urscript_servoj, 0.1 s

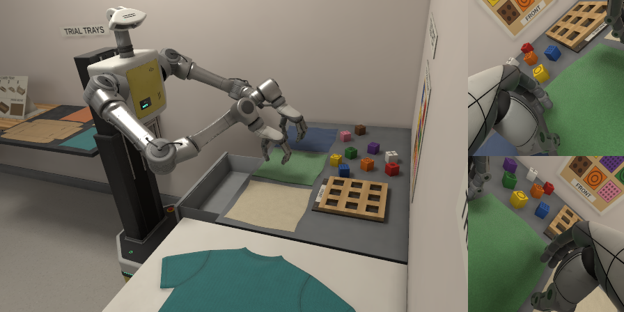R joints 54 28 -50 95 30 -82 55, 731 -68 874, -1 0 -100, 99 12 -1, 48, tips 13 19 134, 25 83 135, 6 83 135, -11 84 131. L joints 51 33 -46 96 32 -79 48, 741 124 872, 0 0 -100, -99 16 0, 39, tips 14 -23 134, 25 -78 135, 6 -78 135, -11 -79 131. Torso joints 677. Base. Camera 1136 -1184 1528, -41 78 -47, 91 41 -11
servoj([0.9421, 0.4938, -0.8784, 1.6527, 0.5257, -1.4326, 0.9685]) # right
rq_move(137) # right
set_thumb([0.013, 0.019, 0.134]) # right
set_index([0.025, 0.083, 0.135]) # right
set_middle([0.006, 0.083, 0.135]) # right
set_ring([-0.011, 0.084, 0.131]) # right
servoj([0.8850, 0.5754, -0.8044, 1.6699, 0.5657, -1.3712, 0.8421]) # left
rq_move(159) # left
set_thumb([0.014, -0.023, 0.134]) # left
set_index([0.025, -0.078, 0.135]) # left
set_middle([0.006, -0.078, 0.135]) # left
set_ring([-0.011, -0.079, 0.131]) # left
set_torso([0.677])
set_base([0.000, 0.000, 0.0000])

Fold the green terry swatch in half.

servoj([0.9380, 0.4775, -0.8881, 1.6209, 0.4992, -1.4142, 0.9813]) # right
rq_move(120) # right
set_thumb([0.012, 0.015, 0.134]) # right
set_index([0.025, 0.087, 0.135]) # right
set_middle([0.006, 0.087, 0.135]) # right
set_ring([-0.011, 0.087, 0.131]) # right
servoj([0.8821, 0.5685, -0.8090, 1.6359, 0.5615, -1.3426, 0.8294]) # left
rq_move(133) # left
set_thumb([0.013, -0.017, 0.134]) # left
set_index([0.025, -0.084, 0.135]) # left
set_middle([0.006, -0.085, 0.135]) # left
set_ring([-0.011, -0.086, 0.131]) # left
set_base([0.000, 0.000, -0.0002])
